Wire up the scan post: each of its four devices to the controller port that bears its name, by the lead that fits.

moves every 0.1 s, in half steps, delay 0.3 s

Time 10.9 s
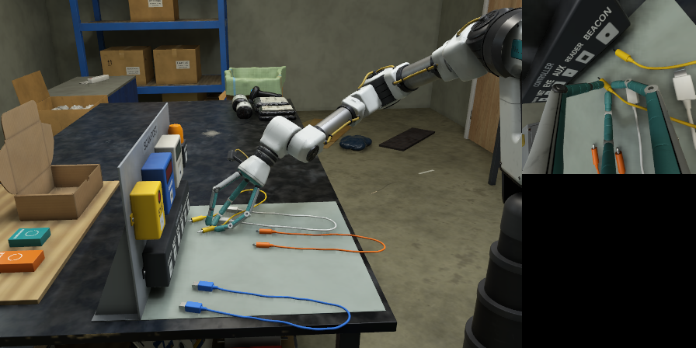C521 R468630503439571465561571536016t500482699i512504699m489505699e589558574

Ri485500497m512499498
R503506498500500500500i480496495m518495495
Ri484496496m516496496
Ri487501497m513500497
Ri487503497m513503497
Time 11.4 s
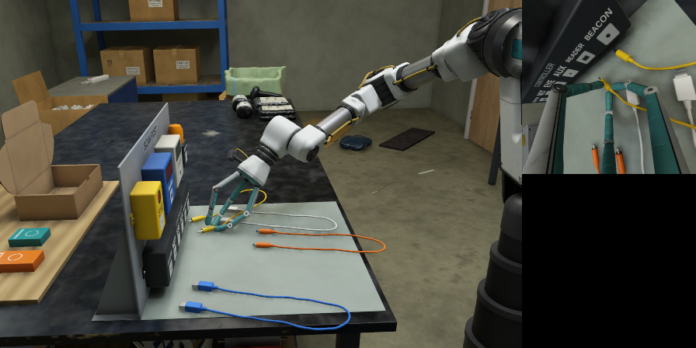C521 R468630503439571465561571536012t500482699i507505699m491505699e589558574

hold
hold
Rm512502497
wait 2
R505482496
R508460494
R511426484500510500500
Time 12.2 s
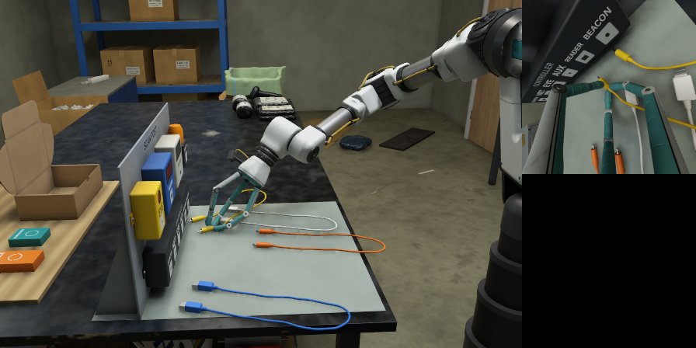C521 R468630503439571465561571536010t500482699i507504699m492503700e589559574

R512406469500522500500
R517416438500532500500
R518438410500540500500
R519466391500544500500
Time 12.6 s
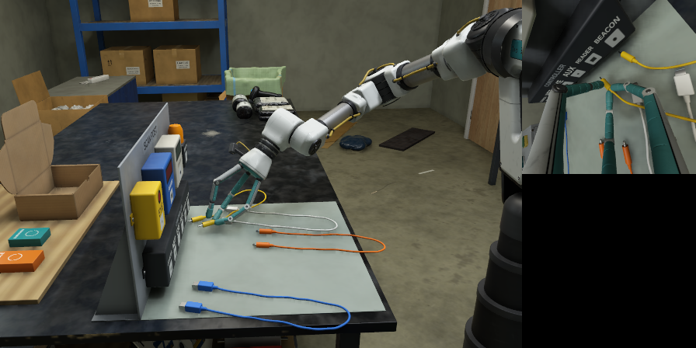C521 R469622502438571467562571534012t500482699i506507700m491506700e590557576

R517484385501546502500
R511504387501544502500
R504520398501540502500
R487526428501528502500
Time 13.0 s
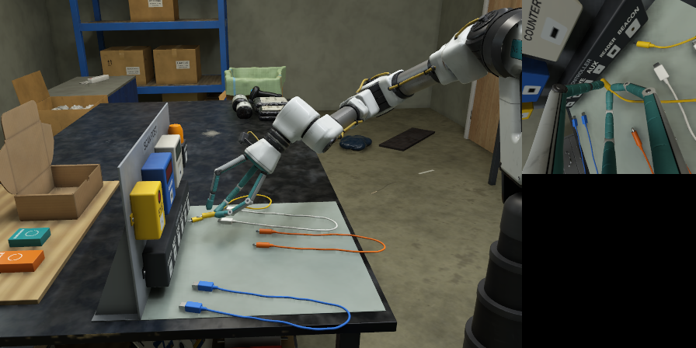C521 R472613487432571482569570518012t500482699i506507700m492506700e584563569

R473526460500516500500
R475518486
hold
hold
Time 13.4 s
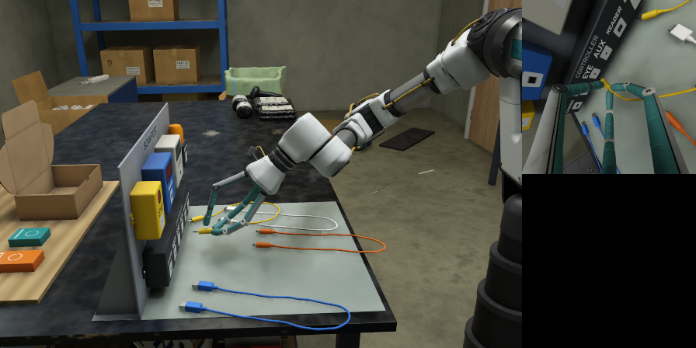C521 R471616472429571497571571503012t500482699i506507700m491506700e573576550

hold
R489498498500496503500
R480498497500492503500
R478498497
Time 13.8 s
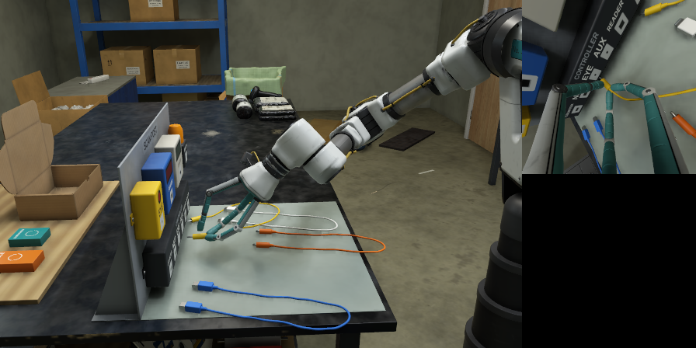C521 R468618472430571498571570502012t500482699i506507700m491506700e571577547

R485500496500496500500
R491502494
R494502495
R493500498
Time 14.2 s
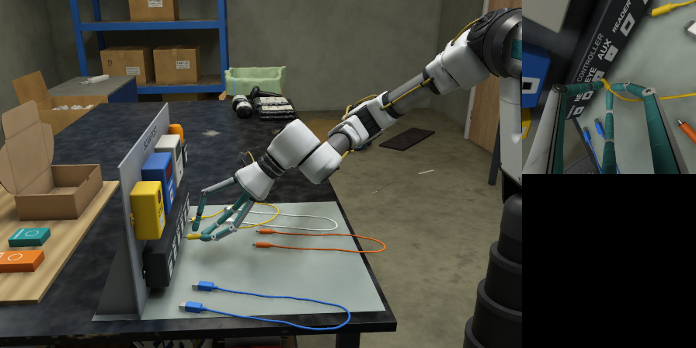C521 R465618472429570496570571504012t500482699i506507700m491506700e570577547

R493496498
R494496499
hold
hold
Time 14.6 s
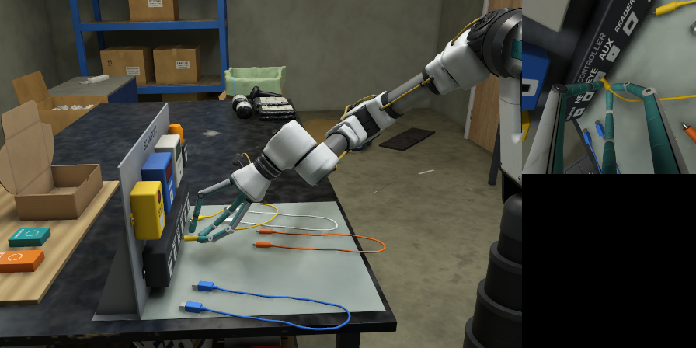C521 R463619471429571496570571504012t500482699i506507700m491506700e569576546

hold
R496496498
R490494497
R486492498
R483492497
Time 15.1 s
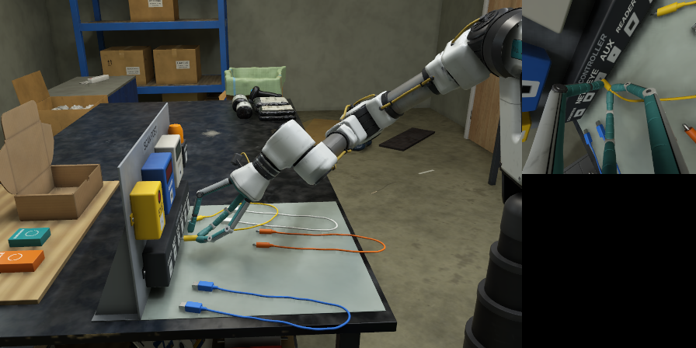C521 R463619471429571495570571504013t500482699i506508700m491507700e569576546

R484492499
R490496497
hold
hold
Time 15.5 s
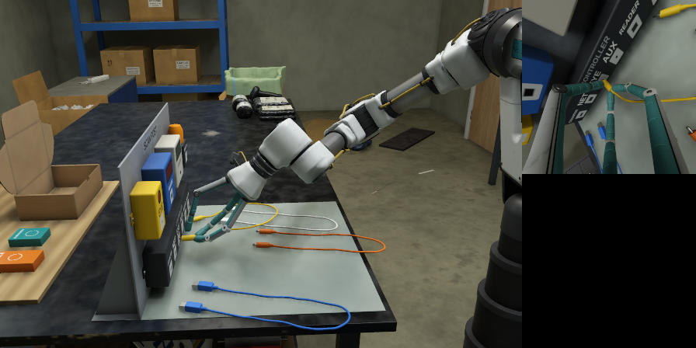C521 R461618471429571495571571504016t500482699i506510700m491510701e568576546

R474490499
R456484498
R453480500
hold
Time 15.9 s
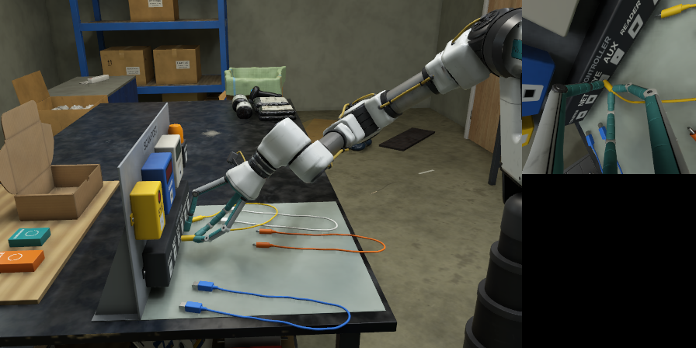C521 R461618471430571495571570504017t500482699i506511700m491511701e567575545

R496498501
R520512500
R524514499
Ri487493496m513493496
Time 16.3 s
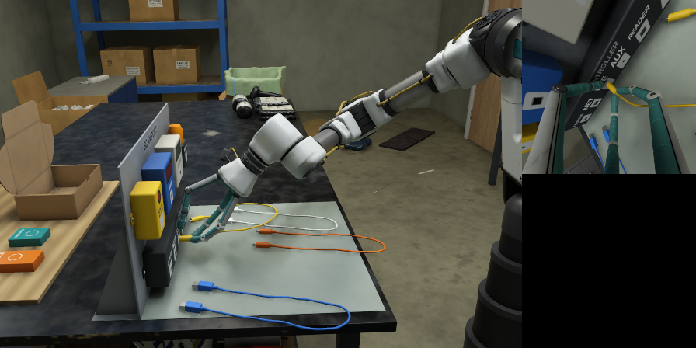C521 R457616471431572495572570505028t500483699i506521700m491521701e565574544

Ri488500496m513500496
hold
hold
hold
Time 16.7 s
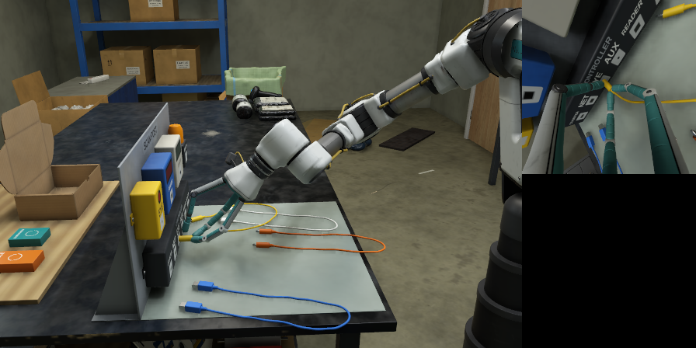C521 R460618471429571495570571504015t500482699i506510700m491509701e567575545

Ri503502500m496495498
Ri505503500m494492496
Ri506504500m493490495
Ri504502500m497496498
Ri501497500m501503502
Ri499494499m503506503
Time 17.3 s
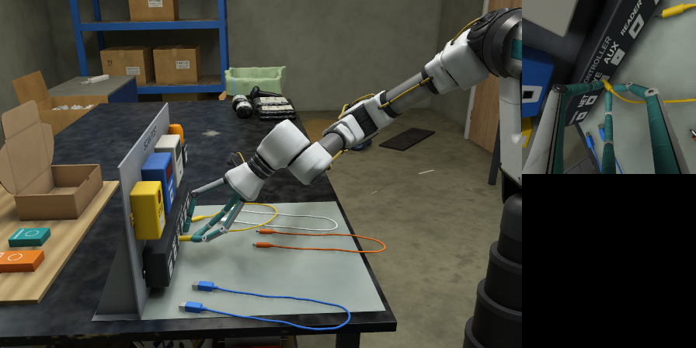C521 R460618471429570496570571504018t500482699i509512700m487503698e567576545

Ri499494499m503504502
Rm502502501
Ri500498500
hold
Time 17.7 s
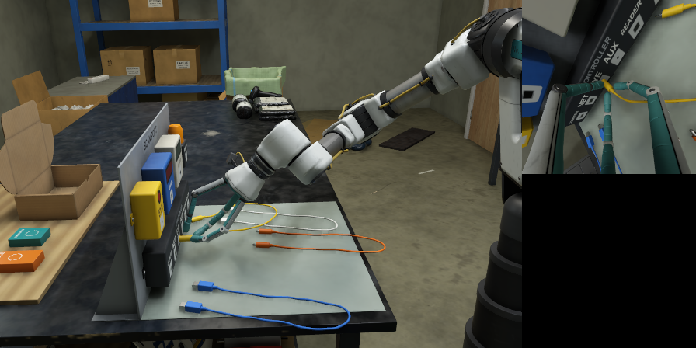C521 R460618471429570496570571504018t500482699i511509700m487506699e567576545

hold
R519476496
R538454492500502500500e506498508
R553436468500508500500
R562434439500514500500
R566450407500518500500
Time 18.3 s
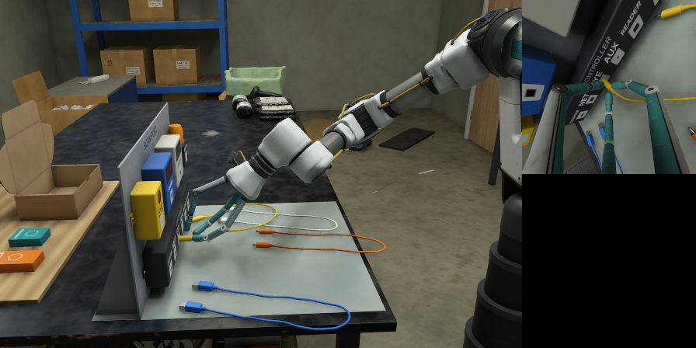C521 R462617471429570496570571504017t500482699i511507700m488507700e568575546

R567470389502522499500
R570490379502524499500
R567506379502524499500
R561534391500522500500
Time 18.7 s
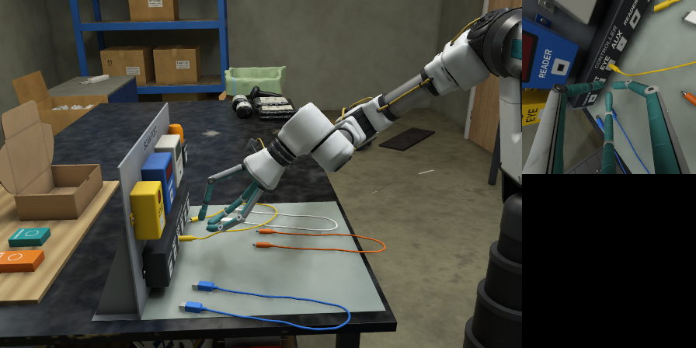C521 R472607460429570501570571498017t500482699i511507700m488507700e565577540

R548556410501520502500
R524570442501514502500
R504568472500508500500
R496546491
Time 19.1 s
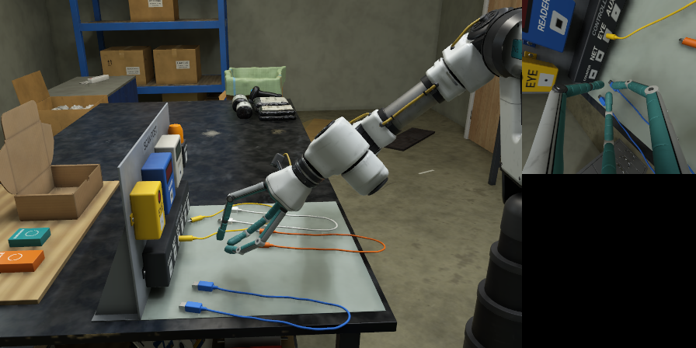C521 R483610441430571511570571489017t500482699i511507700m488507700e559584518

hold
R500504500500500500500
hold
hold
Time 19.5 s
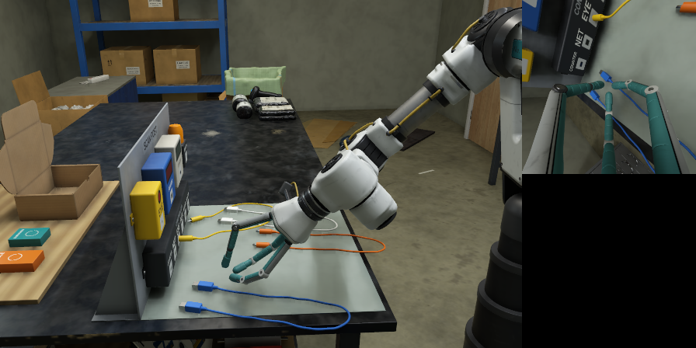C521 R484620436431571515569571485017t500482699i511507700m488507700e561588509

hold
R500498497
R494504499
R480514503
R468524507
R459530508500498500500
R463532507
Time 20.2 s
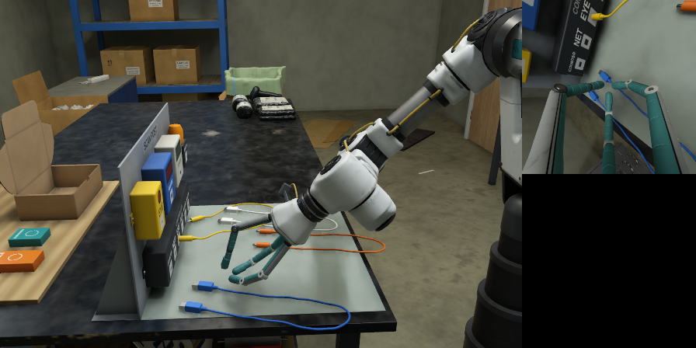C521 R484621436431571515569571485017t500482699i511507700m488507700e561588509

R469530505
R480524503
R490518500
R499512498
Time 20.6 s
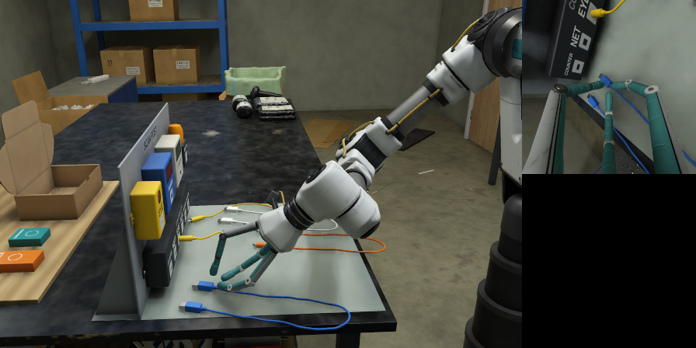C521 R477626438431571515569571486017t500482699i511507700m488507700e561587510

hold
R502504499
Ri501503500m500503500
Ri501505501m499505501
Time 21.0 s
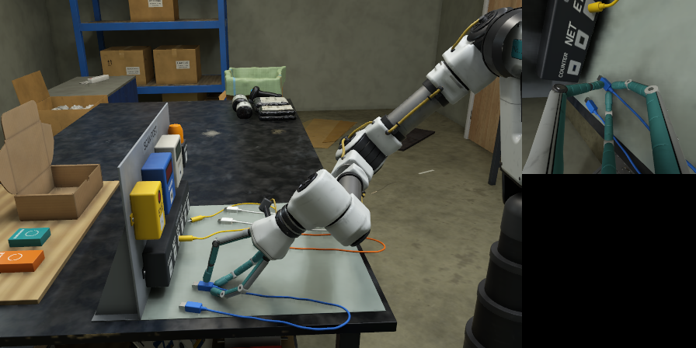C521 R475630438431571514569571486016t500482699i511506699m489506699e561587510

Ri501507501m499507502
Ri483496496m517496496
R502504499500500500500i482495495m518495496
Ri486495496m514495496
Ri487499497m513500497
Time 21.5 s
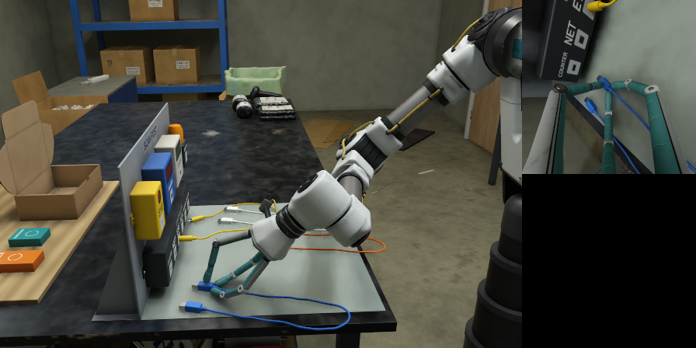C521 R475630438431571514569571486015t500482699i511505699m489506699e561588510

Ri487501497
Rm512502497
hold
hold
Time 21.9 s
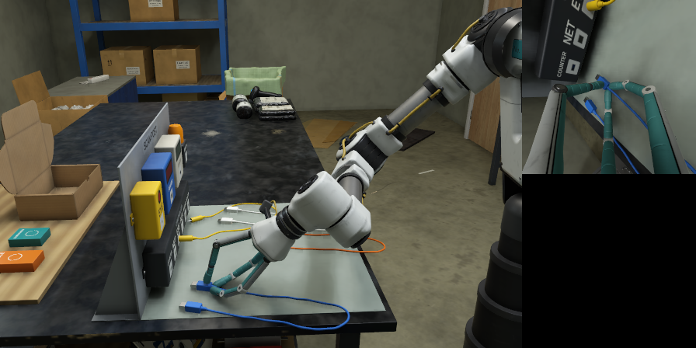C521 R475630438431571514569571486009t500482699i508503699m493502699e561588510

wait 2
R504482502
R505462506
R506432518500496500500
R507410532500492500500
R504396552500486500500
R500390564500480500500
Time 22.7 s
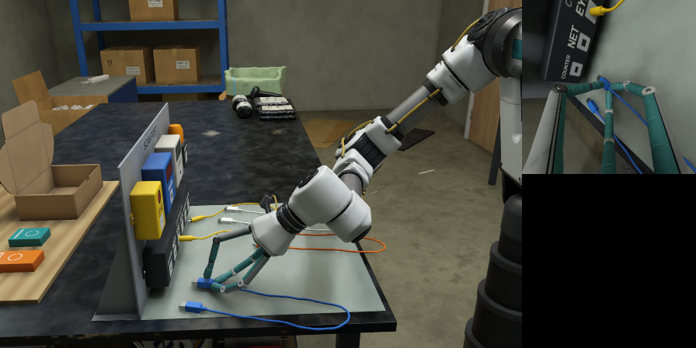C521 R475627439431571514569571486011t500482699i507505700m493505700e561587511

R499390573503478500500
R497390574503478500500
R492398570500480500500
R485406563500482500500
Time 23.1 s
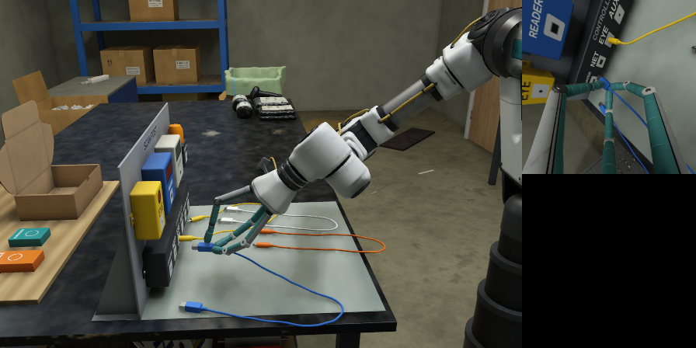C521 R475609448430571507570571492011t500482699i507505700m493505700e559582522

R473430545
R466456525
R473480510
hold
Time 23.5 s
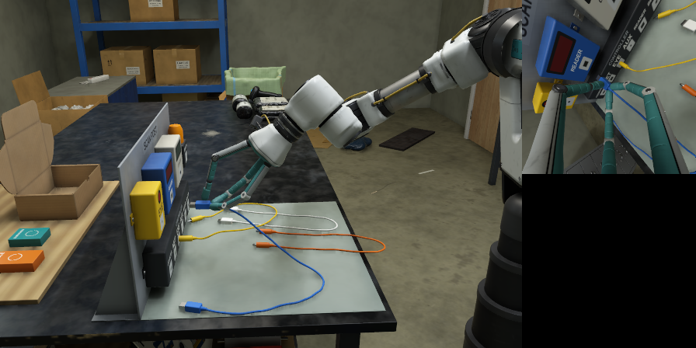C521 R473592460429571499571571501011t500482699i507505700m493505700e559572537

hold
hold
hold
R489498496500498497500
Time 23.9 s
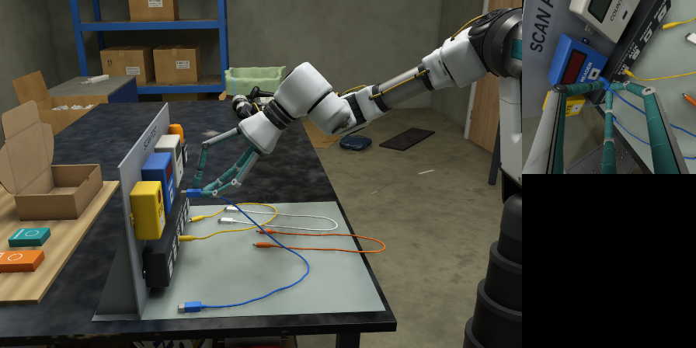C521 R469588462429571498571571502011t500482699i507505700m493505700e558568540

R480496493502496496500
R478496494502496496500
R485498493
R492500496
R494500495
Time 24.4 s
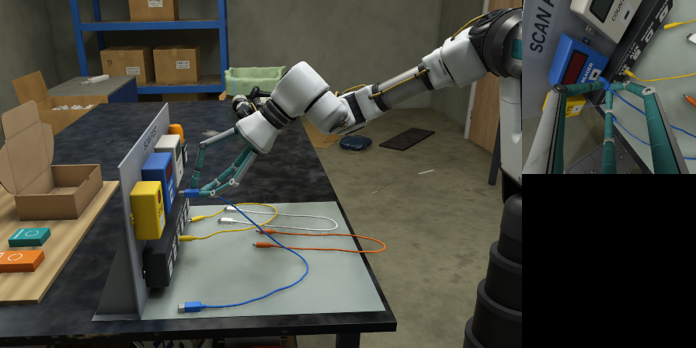C521 R467588462430572498571570503011t500482699i507505700m493505700e557568539

R493498498
R492496499e500504497
R494496499
hold
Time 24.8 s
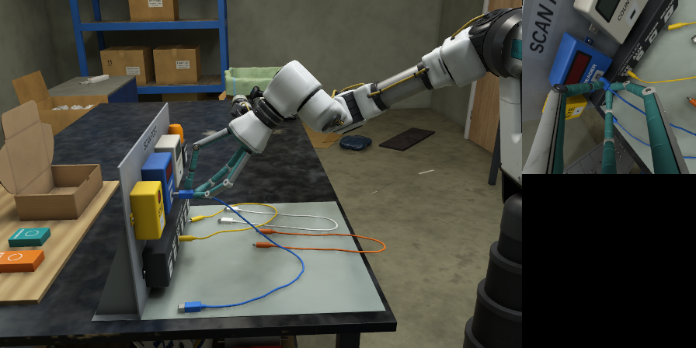C521 R465589462431572498572569504011t500482699i507505700m493505700e556567538

R499498498500500500500
hold
hold
R496496498
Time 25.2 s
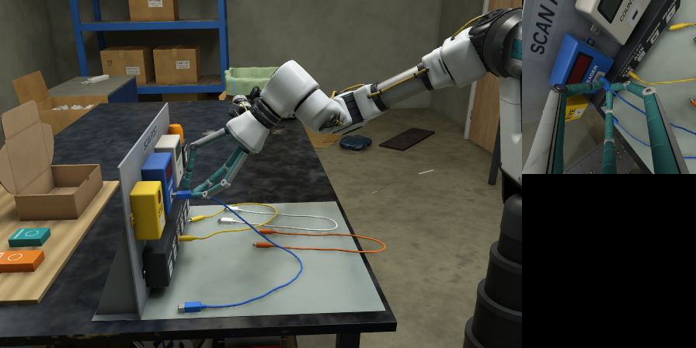C521 R464589462431572498572569504012t500482699i507506700m492506700e555567538

R492496496503500500500
R486494495
R483494497
R484494499
hold
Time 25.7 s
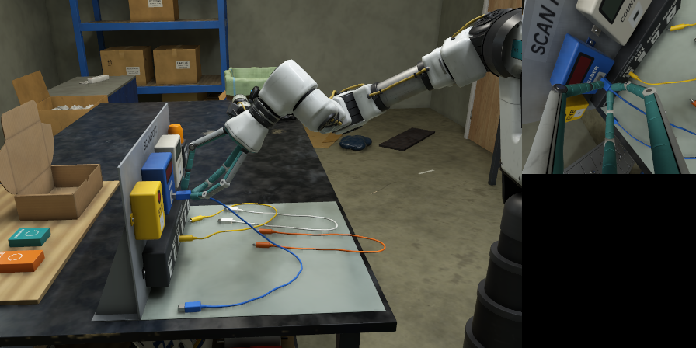C521 R463588461431573498573569504013t500482699i507508700m492508700e555567537

hold
hold
R476492498
R459486498
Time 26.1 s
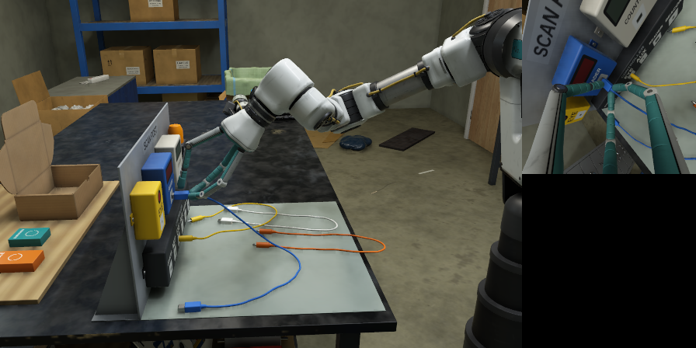C521 R462588462432573498573568505016t500482699i507510700m492510700e554566536

R456482500
R467484499
R497500500
R522514499
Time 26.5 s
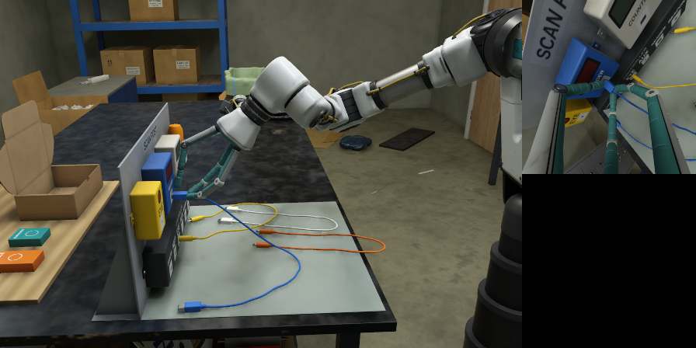C521 R459587461432573498573568505023t500482699i508516701m491516701e553565536

R526516498
Ri486492495m514493495
Ri487499496m513500496
R506500498
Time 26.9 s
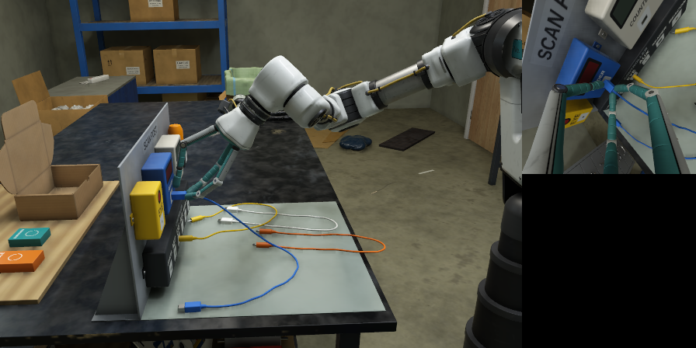C521 R460588461432573498573568505017t500482699i507511701m492511701e553565535

hold
Ri503502500m495498498
Ri505503500m492496497
Ri507504500m489495497
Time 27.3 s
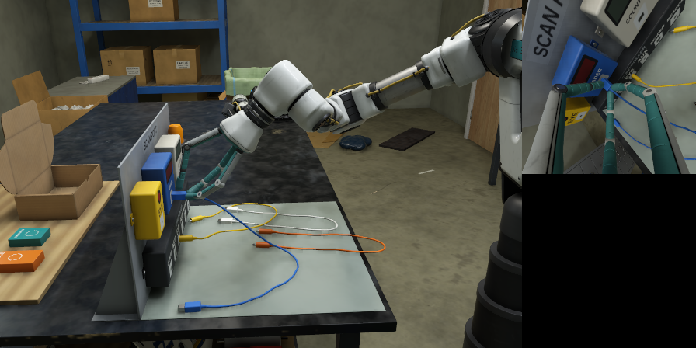C521 R461588461431572498572569505014t500482699i507508700m492508700e554566536

R503496498i504502500m494498499
Ri500498499m502502501
Ri498496499m506503502
hold
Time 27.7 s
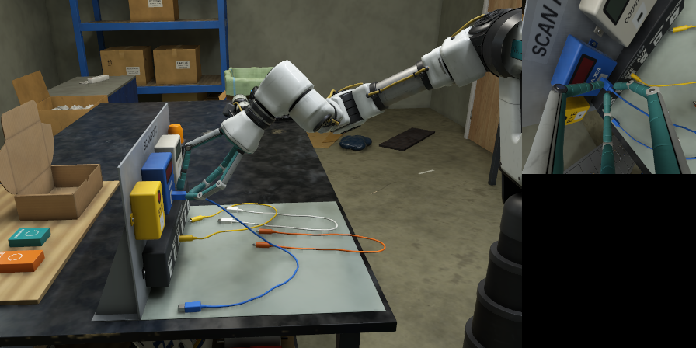C521 R461589461431572498572569505021t500482699i512511700m483503697e554566537

Ri499498500
Ri500499500
Ri500499500
hold
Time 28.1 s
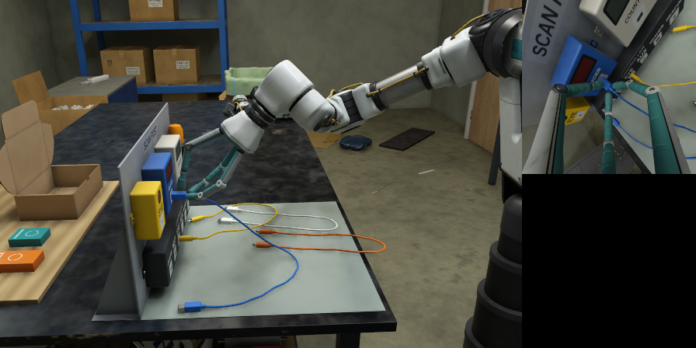C521 R461588461431573498572569505017t500482699i511508699m488506699e554566537

hold
R523480498
R546466496
R581468488500498500500
R604490476500498500500
R603524454500496500500
R585550433498496501500e520550473
